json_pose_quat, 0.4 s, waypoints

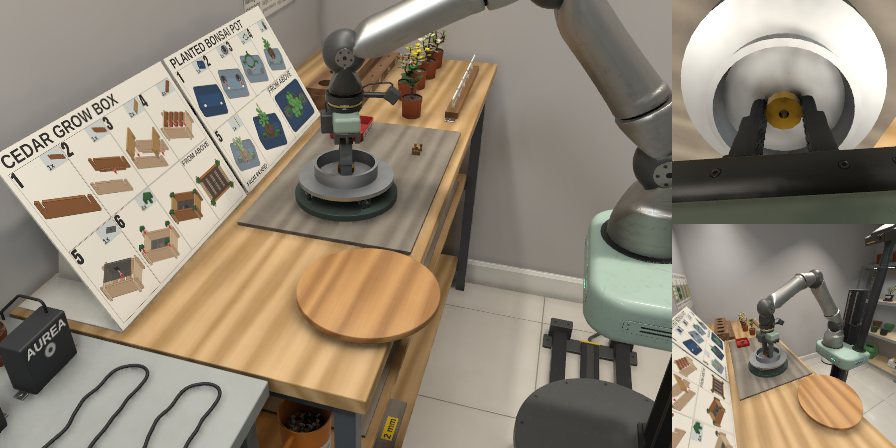R 605 100 74, 0 0 -100, -38 92 0, 31. Base. Camera 257 1136 636, 28 -80 -53, -95 -33 -2
{"arm": {"position": [0.605, 0.100, 0.074], "rotation": [0.001, 0.196, -0.981, 0.001], "gripper": 0.031}, "base": [0.000, 0.000, 0.000]}

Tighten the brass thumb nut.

{"arm": {"position": [0.605, 0.101, 0.073], "rotation": [0.001, 0.189, -0.982, 0.001], "gripper": 0.043}}
